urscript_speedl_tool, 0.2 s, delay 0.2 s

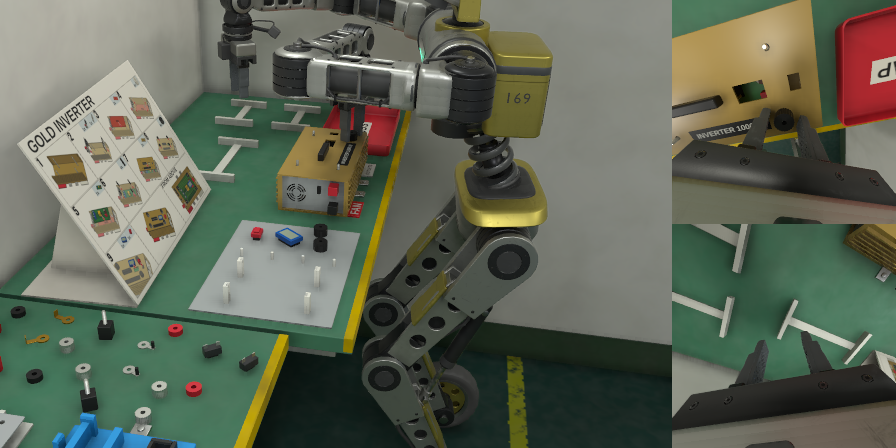R -209 575 1703, 0 100 0, 45 0 -90, 47. L 54 619 1558, -1 100 0, 59 0 81, 38. Base. Camera 710, 2 48 88, 100 -3 0

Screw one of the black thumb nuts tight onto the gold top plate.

speedl(in_tool([0.000, 0.000, 0.000, 0.00, 0.00, 0.00]), a=5) # right
rq_move(147) # right
speedl(in_tool([0.003, 0.001, 0.001, 0.01, 0.02, -2.11]), a=5) # left
rq_move(166) # left
set_base([0.000, 0.000, 0.00])
